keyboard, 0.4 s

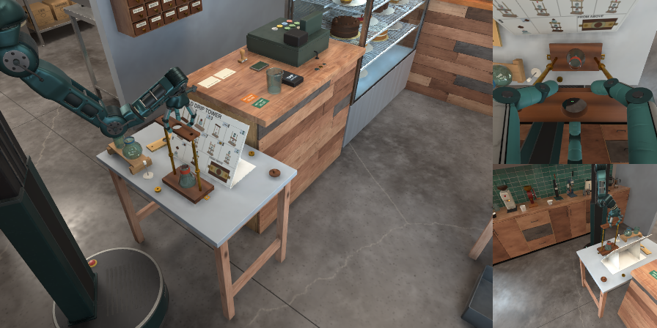R -289 844 1210, -3 100 -2, 33 -1 -94, 64, tips 0 -35 150, 29 17 150, -45 26 153. Base. Camera 1181, -2 66 75, 100 3 0

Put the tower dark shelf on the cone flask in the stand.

> d1 f9 s1 x15
